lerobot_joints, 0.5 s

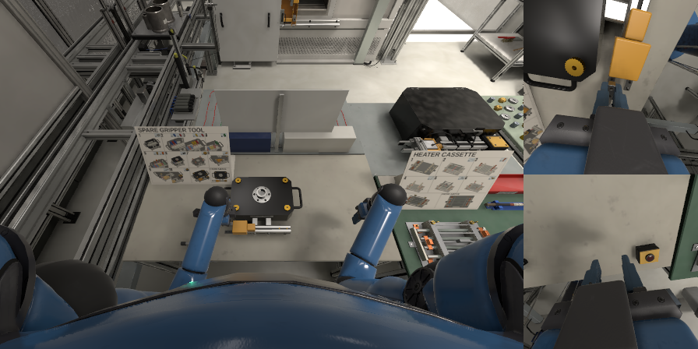R joints 33 -2 109 0 -108 -33, 366 -400 132, 0 0 -100, 0 -100 0, 40. L joints -14 -8 111 0 -102 -76, 374 144 103, 0 0 -100, -100 0 0, 12. Torso joints 845. Base. Head 0 58. Camera 99 0 906, 53 0 -85, 0 -100 0
{"right_j1.pos": 32.6, "right_j2.pos": -1.7, "right_j3.pos": 109.1, "right_j4.pos": -0.3, "right_j5.pos": -107.5, "right_j6.pos": -32.6, "right_grip.pos": 42, "left_j1.pos": -13.8, "left_j2.pos": -8.2, "left_j3.pos": 110.6, "left_j4.pos": -0.1, "left_j5.pos": -102.5, "left_j6.pos": -76.1, "left_grip.pos": 12, "t1.pos": 845.0, "forward.pos": 0.0, "left.pos": 0.0, "turn_left.pos": 0.0, "pan.pos": -0.1, "tilt.pos": 58.0}

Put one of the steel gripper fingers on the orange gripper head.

{"right_j1.pos": 32.6, "right_j2.pos": -1.7, "right_j3.pos": 109.1, "right_j4.pos": -0.2, "right_j5.pos": -107.5, "right_j6.pos": -32.6, "right_grip.pos": 42, "left_j1.pos": -14.1, "left_j2.pos": -8.4, "left_j3.pos": 109.7, "left_j4.pos": 0.1, "left_j5.pos": -101.3, "left_j6.pos": -75.8, "left_grip.pos": 0, "t1.pos": 845.0, "forward.pos": -0.1, "left.pos": -0.1, "turn_left.pos": 0.0, "pan.pos": 0.0, "tilt.pos": 58.1}
